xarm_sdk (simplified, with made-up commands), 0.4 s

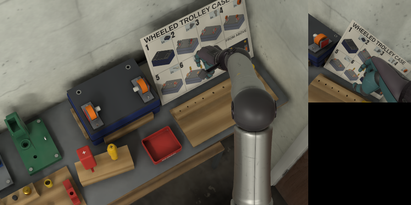R 644 -16 949, -2 6 -100, 94 35 0, 23, tips 15 20 124, 15 73 125, 7 44 74, -10 40 66, -21 39 60. Base. Camera -82 262 2330, 42 -6 -91, -17 -99 -1
arm.set_servo_cartesian([643.9, -15.5, 949.3, -179.9, -3.8, 110.5])
arm.set_gripper_position(207)
arm.move_thumb(14.9, 20.3, 124.4)
arm.move_index(15.0, 73.5, 125.3)
arm.move_middle(6.6, 44.0, 74.2)
arm.move_ring(-9.8, 40.3, 65.8)
arm.move_little(-21.4, 38.9, 59.6)
base.move(0.0, 0.0, 0.0)

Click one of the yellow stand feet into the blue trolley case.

arm.set_servo_cartesian([662.7, -125.3, 924.3, -179.8, 6.9, 110.6])
arm.set_gripper_position(205)
arm.move_thumb(15.0, 20.7, 124.4)
arm.move_index(15.0, 73.6, 125.3)
arm.move_middle(6.6, 43.8, 74.3)
arm.move_ring(-9.9, 40.5, 65.7)
arm.move_little(-21.2, 38.9, 59.7)
